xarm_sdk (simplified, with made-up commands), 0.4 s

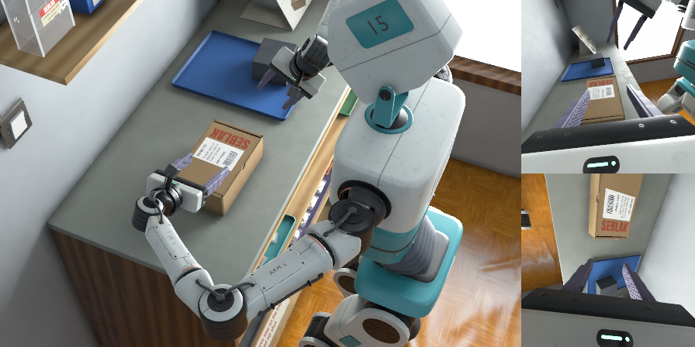R 398 -120 1075, 50 -16 -85, 87 2 50, 70. L 453 138 1037, 2 -93 -37, -100 -2 0, 88. Base. Camera -165 1031 2309, 30 -56 -77, -89 -46 -1
right.set_servo_cartesian([398.2, -120.1, 1074.9, 149.5, 8.7, 86.3])
right.set_gripper_position(468)
left.set_servo_cartesian([452.8, 138.2, 1036.6, 179.9, -68.1, -88.8])
left.set_gripper_position(584)
base.move(0.0, 0.0, 0.0)

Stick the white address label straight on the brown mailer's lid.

finish()
